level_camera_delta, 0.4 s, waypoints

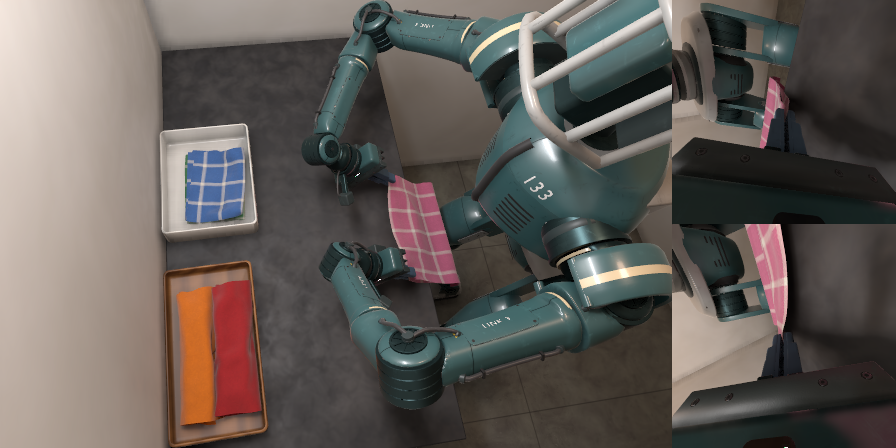R 180 1021 584, 76 65 7, -64 76 -10, 3. L 212 1022 360, 73 66 15, -66 75 -10, 2. Camera 1063, 5 91 42, 100 -6 0

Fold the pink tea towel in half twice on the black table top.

R452504493500500501501 L452504493500500500498
